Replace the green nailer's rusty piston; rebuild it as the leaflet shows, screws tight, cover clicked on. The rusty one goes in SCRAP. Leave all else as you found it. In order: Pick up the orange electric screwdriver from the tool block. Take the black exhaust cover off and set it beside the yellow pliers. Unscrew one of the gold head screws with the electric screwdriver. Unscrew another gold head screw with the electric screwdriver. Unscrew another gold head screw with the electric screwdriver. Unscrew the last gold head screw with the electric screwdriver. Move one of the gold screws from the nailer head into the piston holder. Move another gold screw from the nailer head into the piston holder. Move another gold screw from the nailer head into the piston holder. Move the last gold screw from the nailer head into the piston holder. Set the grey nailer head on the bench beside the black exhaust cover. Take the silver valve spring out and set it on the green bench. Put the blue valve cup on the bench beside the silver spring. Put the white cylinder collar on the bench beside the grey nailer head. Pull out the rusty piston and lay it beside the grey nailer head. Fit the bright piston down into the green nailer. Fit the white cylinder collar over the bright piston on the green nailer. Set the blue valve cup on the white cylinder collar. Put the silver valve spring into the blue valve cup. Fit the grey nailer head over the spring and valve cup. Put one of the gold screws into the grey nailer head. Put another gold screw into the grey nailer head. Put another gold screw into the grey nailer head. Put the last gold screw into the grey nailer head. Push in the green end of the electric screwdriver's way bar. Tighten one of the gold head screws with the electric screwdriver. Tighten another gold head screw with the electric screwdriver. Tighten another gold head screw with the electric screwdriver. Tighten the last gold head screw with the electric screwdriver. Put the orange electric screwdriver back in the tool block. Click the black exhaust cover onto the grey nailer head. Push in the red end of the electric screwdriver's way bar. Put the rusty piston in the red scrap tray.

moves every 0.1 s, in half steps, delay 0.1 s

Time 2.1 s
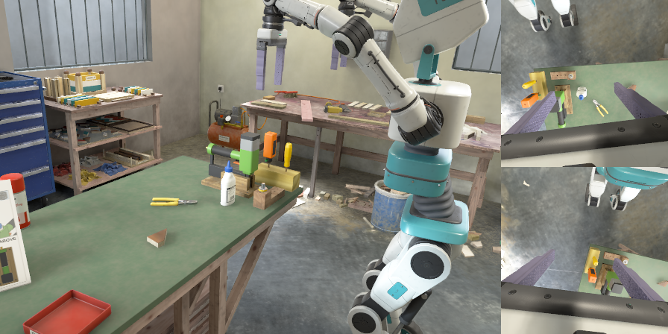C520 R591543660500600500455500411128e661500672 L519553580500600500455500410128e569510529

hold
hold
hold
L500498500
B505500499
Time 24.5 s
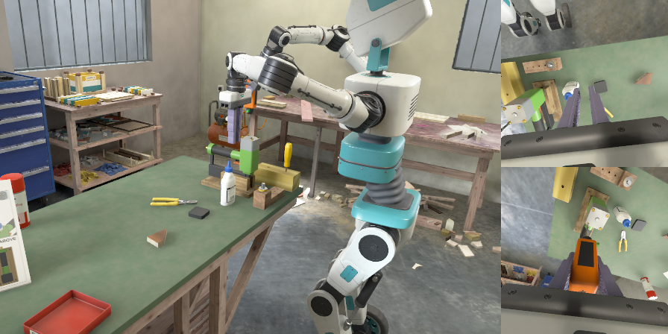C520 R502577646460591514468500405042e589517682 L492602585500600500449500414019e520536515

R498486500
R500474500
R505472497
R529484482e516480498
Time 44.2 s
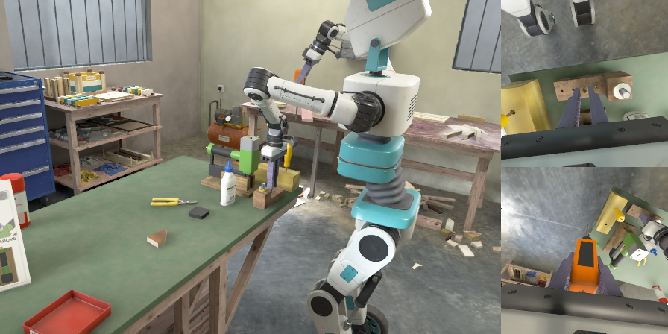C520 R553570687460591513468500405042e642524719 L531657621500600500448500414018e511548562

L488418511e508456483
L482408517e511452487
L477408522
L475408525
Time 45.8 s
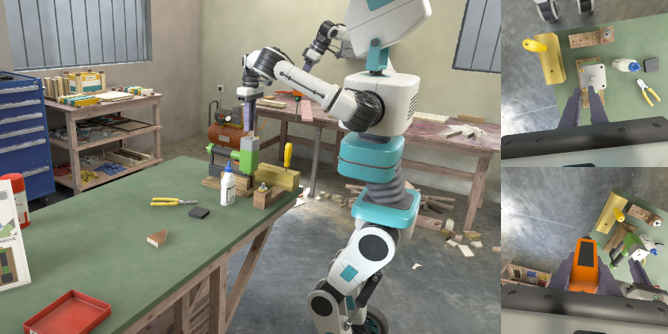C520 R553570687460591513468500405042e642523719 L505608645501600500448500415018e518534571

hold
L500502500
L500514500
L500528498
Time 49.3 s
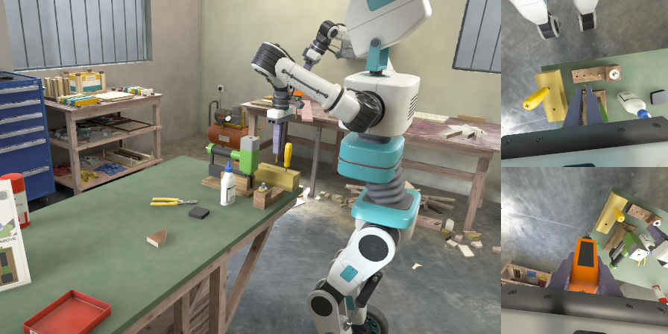C520 R553570687460591514468500405042e642524719 L534627627500600500448500414007e517530559

L502590500e488544526
L500578500e492540525
L500562500e494532518
L500548500
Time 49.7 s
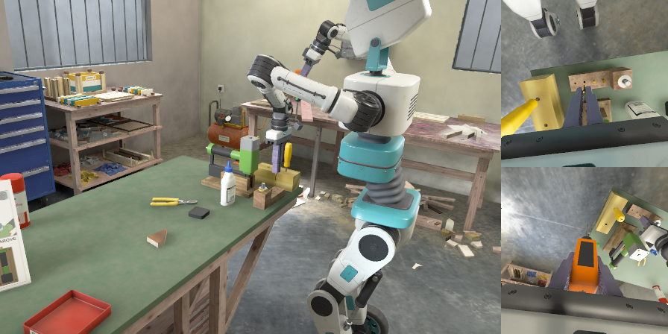C520 R553570687460591513468500405042e642523719 L534646627500600500448500414007e514540565

L500536500
L500528500
L500514500
hold
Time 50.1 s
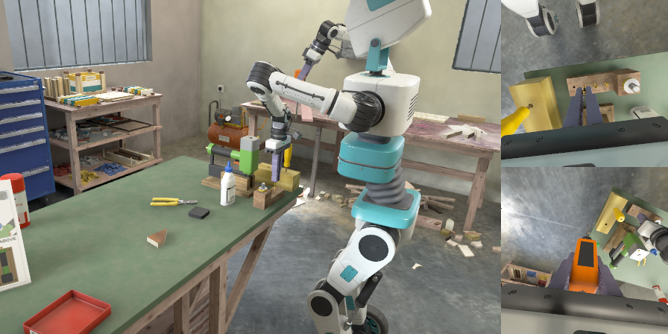C520 R553570687460591513468500405042e642524719 L534653627500600500448500414007e513545567

hold
L500510500
L500524500
L500528500
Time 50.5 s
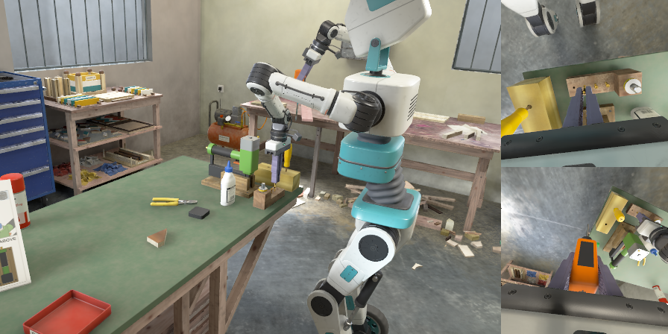C520 R553570687460591513468500405042e642524719 L534655627500600500448500414007e513545568

L500524498500500500510
L500516498
hold
hold
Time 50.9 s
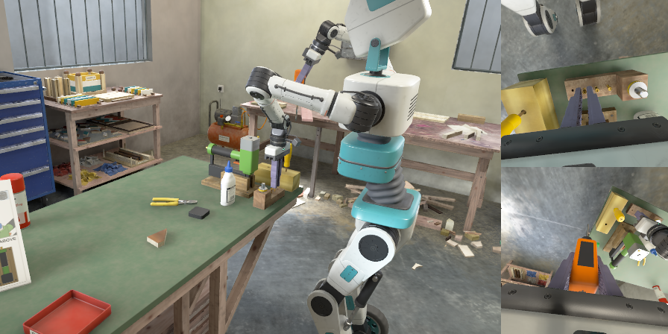C520 R553570687460591513468500405042e642524719 L534660627500600500448500414017e513549569

L500498500
L500484500
L500466500
L495440503
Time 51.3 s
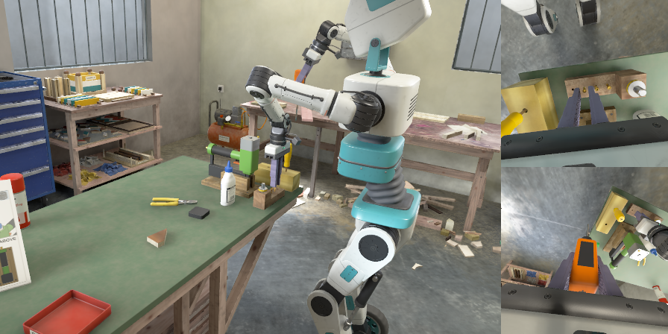C520 R553570687460591513468500405042e642524719 L534657627500600500448500414017e513548569

L485418508e508452482
L477406514
L474406519
L472408520
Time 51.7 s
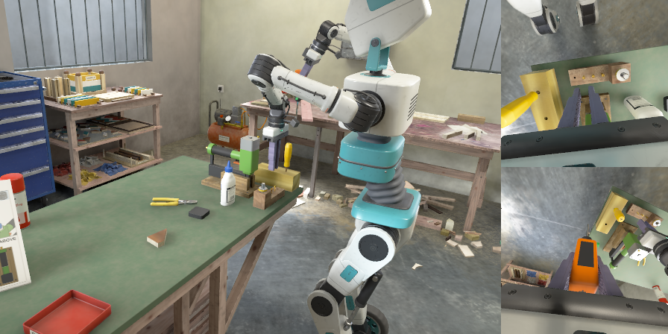C520 R553570687460591513468500405042e642523719 L530639629500600500448500414017e514539564

L470408520
L470406520
L468408521e516466500
L463416524
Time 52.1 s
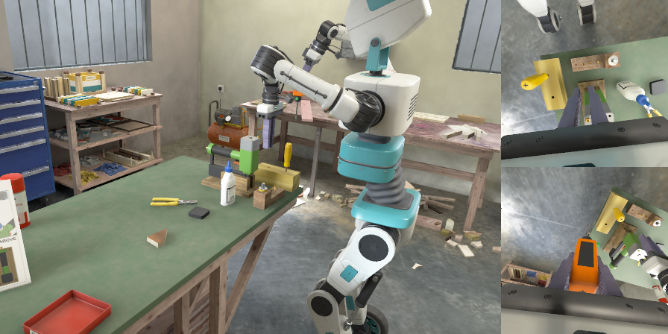C520 R553570687460591513468500405042e642524719 L524618633500600500448500414017e516532561

L461430526
L465468523
L473504515
L485514508
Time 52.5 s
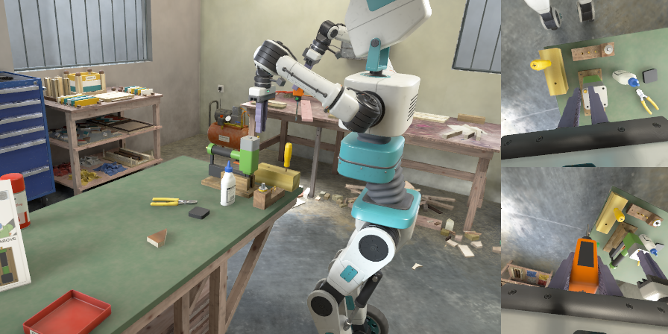C520 R553570687460591513468500405042e642524719 L516607639501600500448500414017e518529564

L495506503500500502500
hold
hold
hold
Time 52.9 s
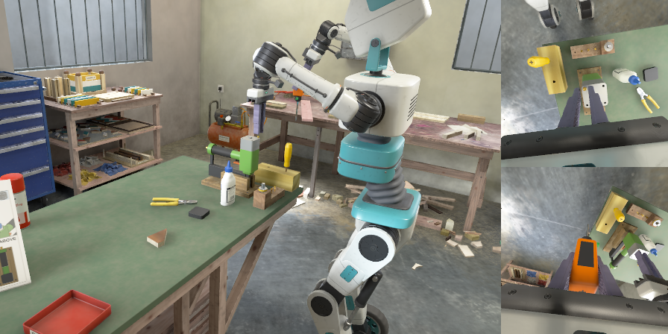C520 R553570687460591513468500405042e642524719 L515608639500600500448500415017e518530565

hold
hold
hold
hold
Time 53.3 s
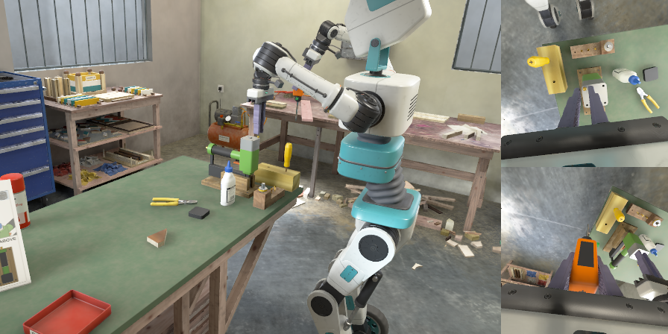C520 R553570687460591513468500405042e642524719 L515608639500600500448500414017e518530565

hold
hold
hold
L500514500
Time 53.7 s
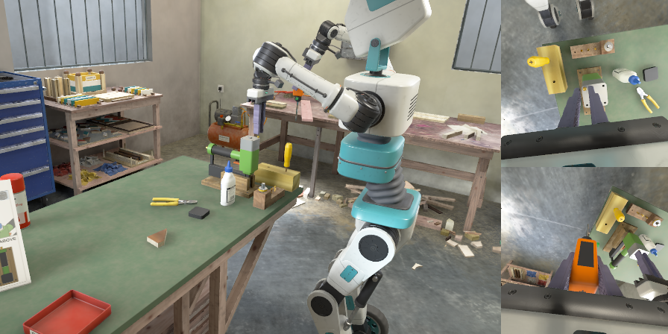C520 R553570687460591513468500405042e642524719 L515608639500600500448500414017e518530565

L501528498500500500497
L501522498
hold
hold
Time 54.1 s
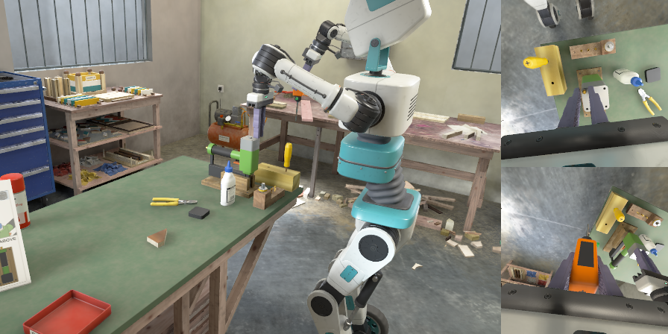C520 R553570687460591513468500405042e642524719 L515612639500600500448500415017e517532565

hold
L500500500500500500497
hold
L500500500500500500497
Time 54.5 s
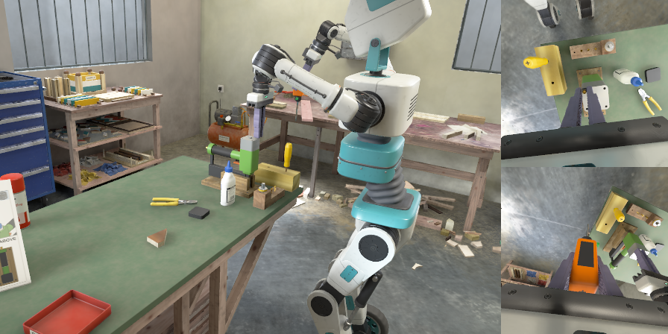C520 R553570687460591513468500405042e642524719 L515612639500600500448500414011e517532565

hold
L500500500500500500497
hold
hold
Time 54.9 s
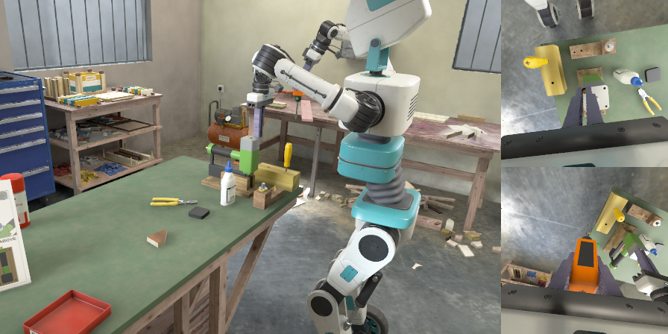C520 R553570687460591513468500405042e642524719 L515612639500600500448500414007e517532565

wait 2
L500474500
L500448500
L500430500e515468494
L503430497
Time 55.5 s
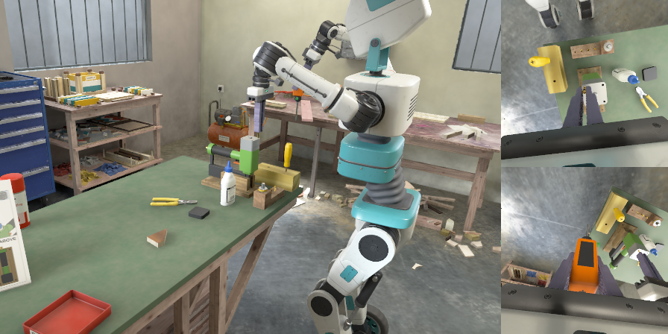C520 R553570687460591513468500405042e642524719 L515605639500600500448500415007e518530565

L523462492
L542506487
L552546485
L554568486
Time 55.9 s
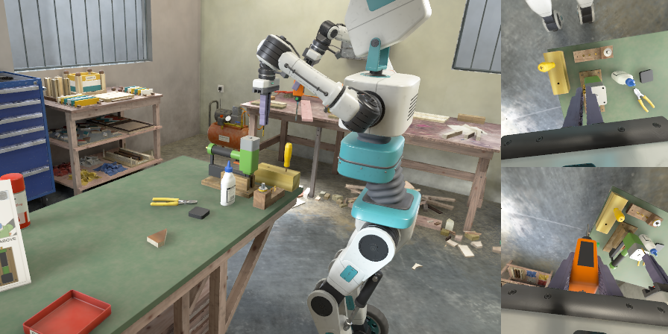C520 R553570687460591513468500405042e642524719 L521600637500600500448500415007e520525563

L556578484e494510501
L558580483e496510507
L550582485e493520512
L540588488e493528520
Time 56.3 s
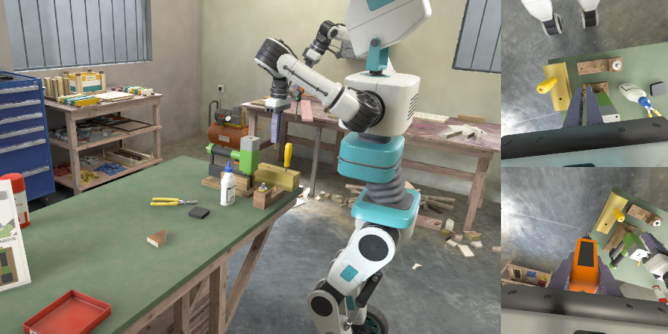C520 R553570687460591513468500405042e642523719 L533617634500600500448500415007e519527563

L525594494e492534525
L512594497e490540527
L504586499e490542525
L502574500e493538522
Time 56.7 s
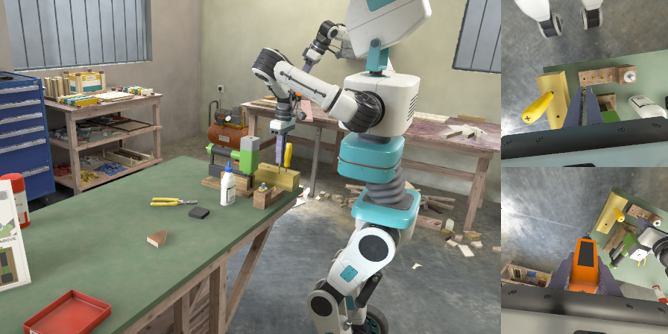C520 R553570687460591513468500405042e642524719 L538638633500600499448499414007e517535569

L500560500
L498548500
L498536500
L500526498
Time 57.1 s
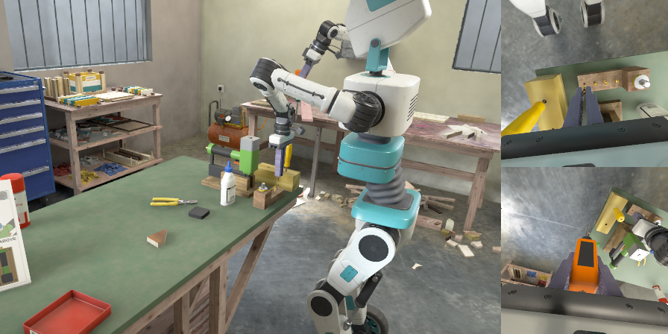C520 R553570687460591513468500405042e642524719 L538651633500600500448500414007e516543573

L500514500
hold
hold
hold
L500510498
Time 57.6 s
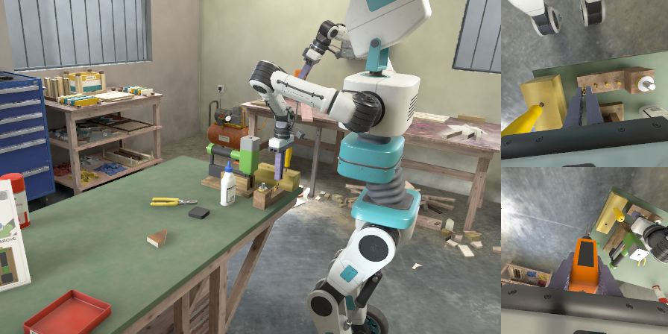C520 R553570687460591513468500405042e642524719 L538654633500600500448500414007e516545574

L500524498
L502528500
L502524501500500500510
L500516500
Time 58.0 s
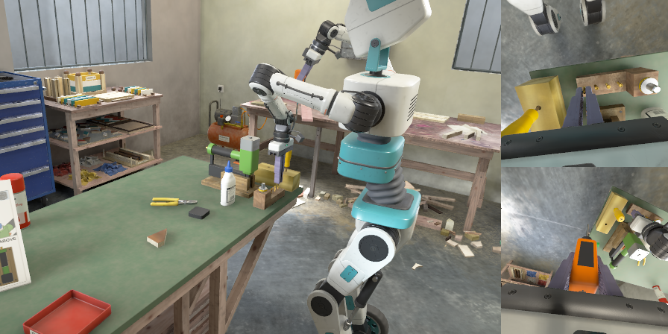C520 R553570687460591513468500405042e642524719 L538658633500600500448500414007e515547575

hold
hold
L500496500
L500484500
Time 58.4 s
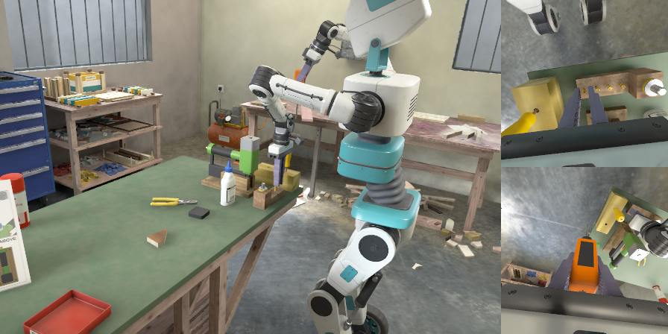C520 R553570687460591513468500405042e642524719 L538660633500600500448500415017e515549576

L500466500500500500540
L494440501500500500540e501462481
L486420502500500500540e504452474
L478412504500500500523e504450468
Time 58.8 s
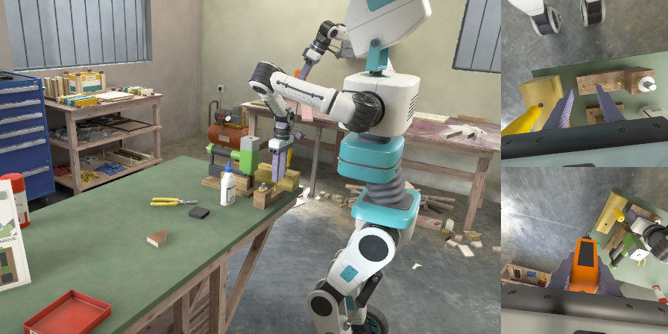C520 R553570687460591513468500405042e642524719 L537652633500600500448500414057e516544574

L474410505
L470408504
L468410504
L468410504
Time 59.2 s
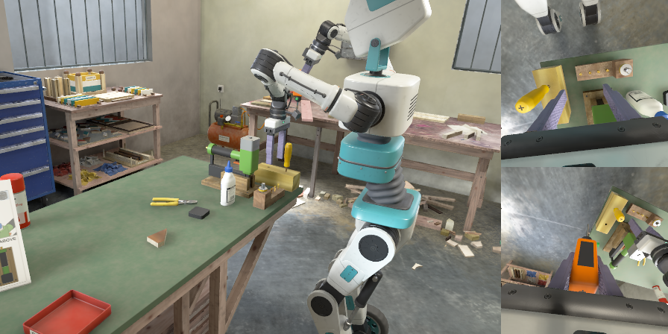C520 R553570687460591513468500405042e642524719 L532632634500600500448500414080e517534566

L467410506
L460414506e511472487
L451426509e511478493
L433452511e502496501
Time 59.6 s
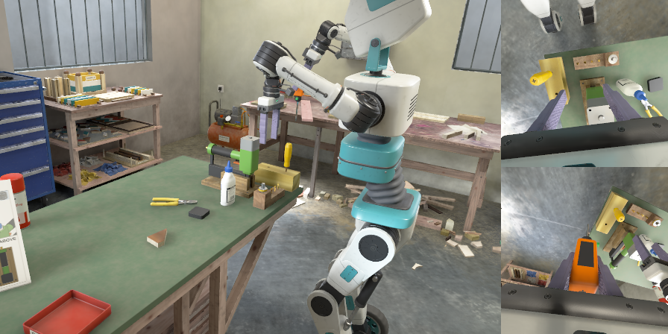C520 R553570687460591513468500405042e642524719 L524612635500600500448500415080e518528562

L421480512
L436506508
L464518505
L484514504
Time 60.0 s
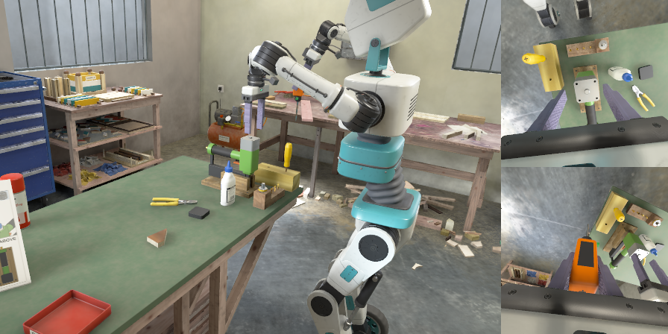C520 R553570687460591513468500405042e642524719 L509606637501600500448500415080e518530563

hold
L500500500
hold
L500502500
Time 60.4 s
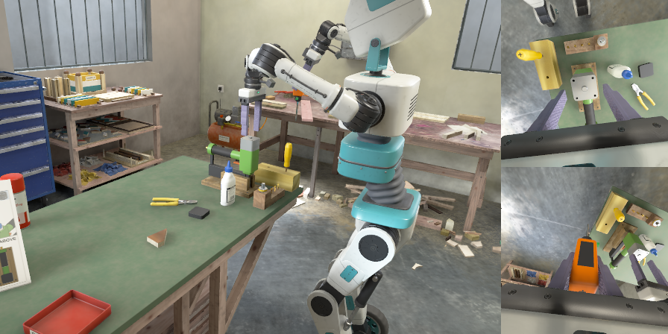C520 R553570687460591513468500405042e642524719 L507608637500600500448500415080e517531564

L500514500
L500530498
L500540498
L502544500
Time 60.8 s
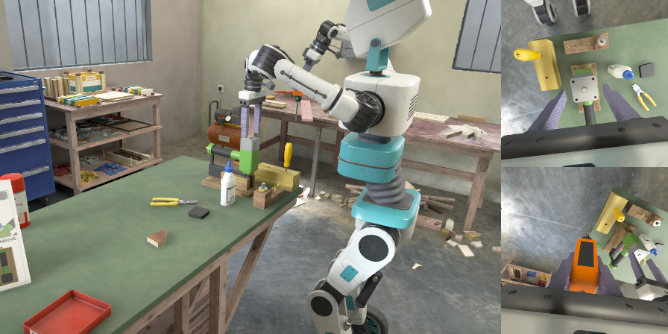C520 R553570687460591513468500405042e642524719 L507611637500600500448500414080e517532564

L502542500
L500534500
L500520500
hold
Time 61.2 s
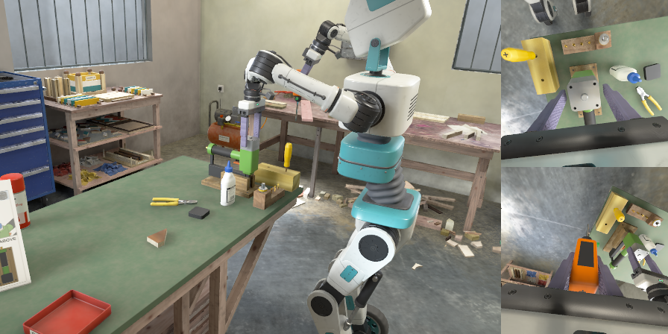C520 R553570687460591513468500405042e642524719 L507620637500600500448500414080e515536564

hold
L500498500500500500467
hold
hold
hold
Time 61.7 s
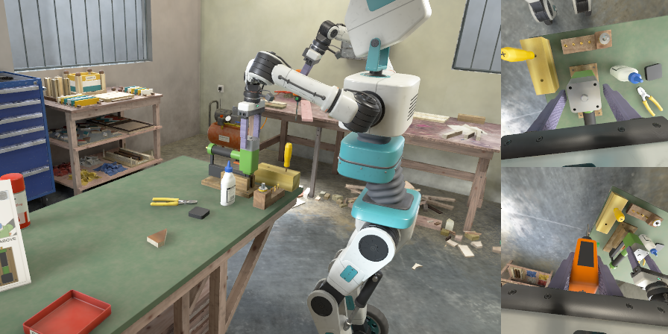C520 R553570687460591513468500405042e642524719 L507621637500600500448500414076e515537565

hold
hold
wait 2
L501480498
L501456498e509474494
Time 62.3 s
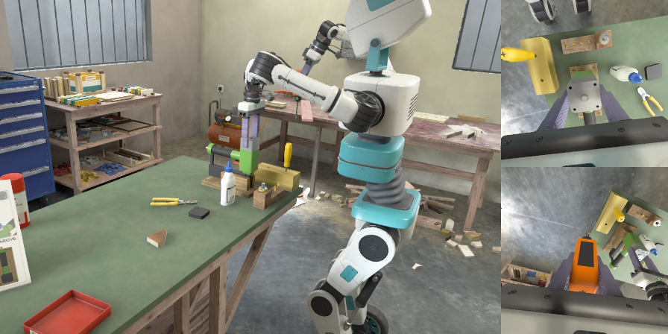C520 R553570687460591513468500405042e642524719 L507621637500600500448500414059e515537565

L500438500e513468495
L499432496e511472493
L490438476500498500500e505474472
L478450448500496500500e499478447
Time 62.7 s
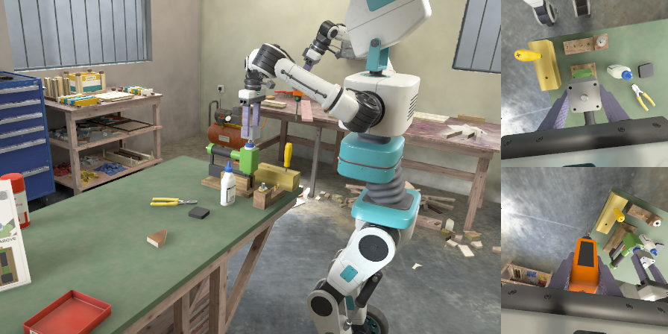C520 R553570687460591513468500405042e642524719 L507607636500600500448500414059e517531563

L470474421500494500500e493490425
L464492408500494500500e495496415
L463500404500492500500
L463504404498492500500
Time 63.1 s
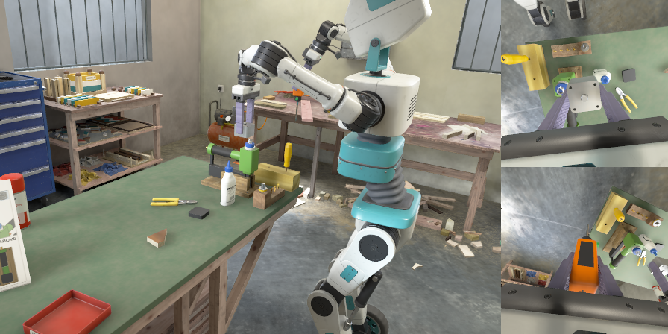C520 R553570687460591513468500405042e642524719 L500603619500600501452500412059e516528548

L464520408498492499500
L467542418500494498500
L472564431500494500500e498530445
L477578442e499530457
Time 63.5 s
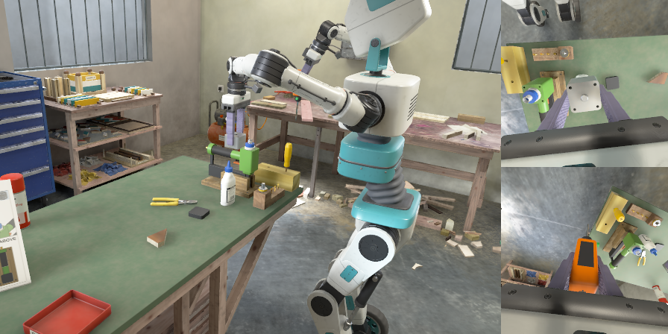C520 R553570687460591513468500405042e642524719 L492610599500600501457501410059e516533530

L480582447498496500500e497534466
L480584447498496500500e497538466
L478584448500496500500e497548464
L480584447500496500500e499556463
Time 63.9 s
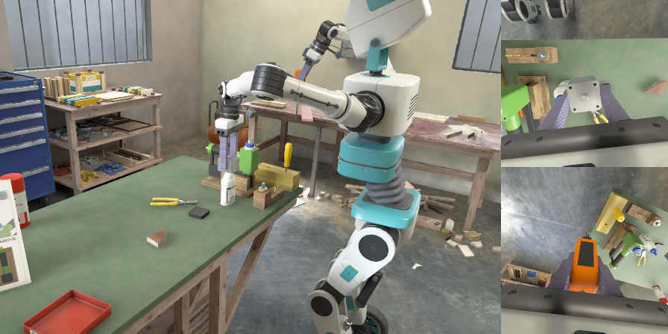C520 R553570687460591513468500405042e642524719 L488628587500600500460500408059e516541521

L480584447500494500500e502546468
L478582448e503550470
L478582448500496502500e505552470
L481584449500496502500e505544478
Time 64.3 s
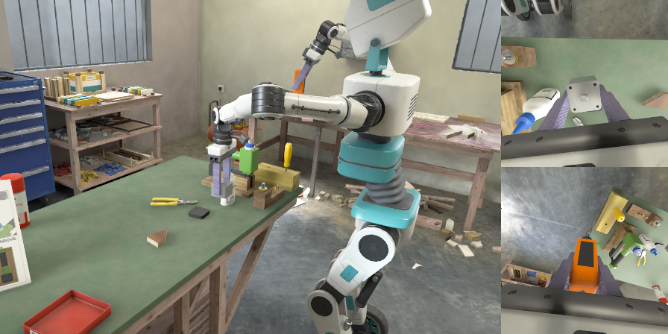C520 R553570687460591513468500405042e642524719 L483647576501600500463500407059e516553514

L487576464e500532494
L493566481500498500500e496522507
L498546490
L500528498
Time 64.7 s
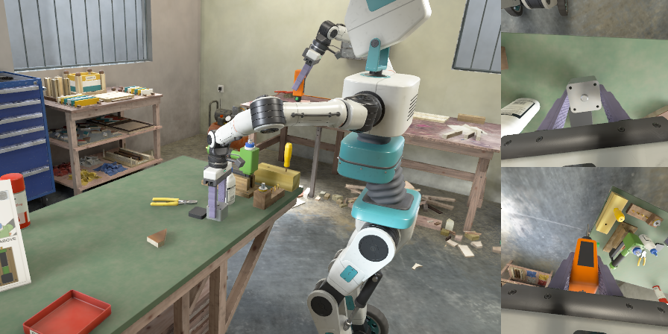C520 R553570687460591513468500405042e642524719 L481664569500600500465500406059e516560512

L500520500
L500518500500500500521
L500510500
hold
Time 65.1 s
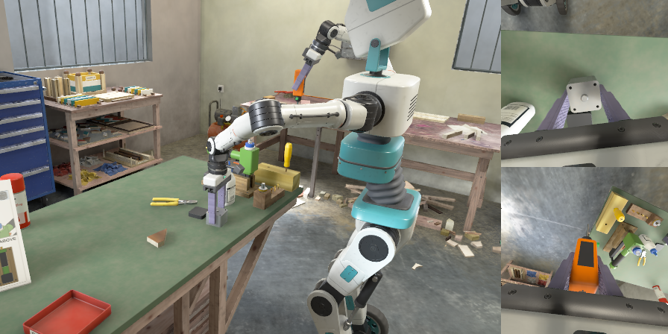C520 R553570687460591513468500405042e642524718 L480668569500600500465500406070e515563514

hold
hold
hold
L500484500
L500468500
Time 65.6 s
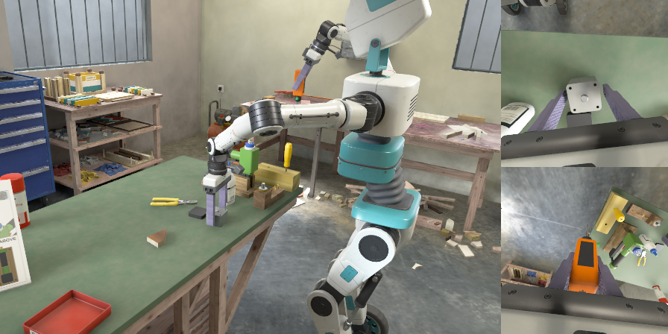C520 R553570687460591513468500405042e642524718 L480669569500600500465500406080e515563514

L500452500
L502440501500500500460
L504422509500500500460
L507408519500502500460
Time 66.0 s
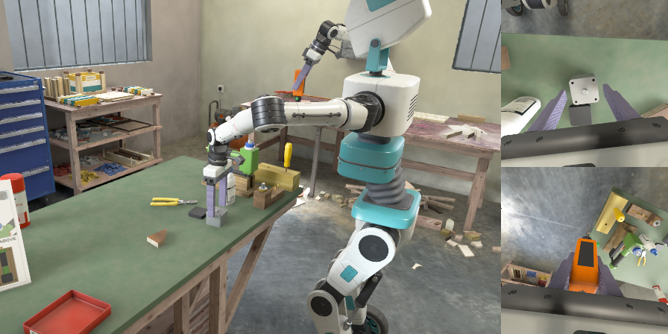C520 R553570687460591513468500405042e642524719 L480659569500600500465500406080e516559511

L516406537e500462508
L522412554500504500500e492460527
L527418563498506499473
L527420565500506498500
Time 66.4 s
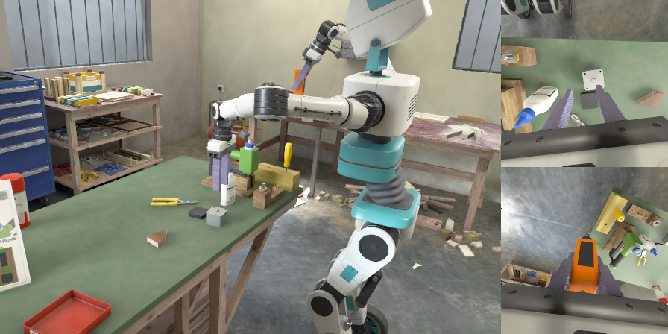C520 R553570687460591514468500405042e642524719 L483638577499600501463500407040e517551512

L528420567500506500500
L528420567500506500500
L528422569500506500500
L527426572e496458559
